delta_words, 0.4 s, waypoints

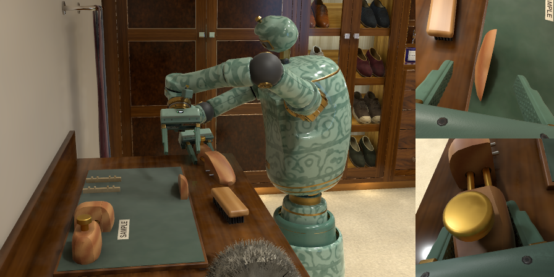R -9 482 1484, 30 51 -80, -94 1 -35, 55. L -70 378 1253, 9 74 -67, -99 1 -12, 78. Base. Camera 499, 0 27 96, 100 -1 0

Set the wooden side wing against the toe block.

R right 0 tipaway 0 close 10 L left 1 down 32 near 12 tipright 1 close 34 B500500500
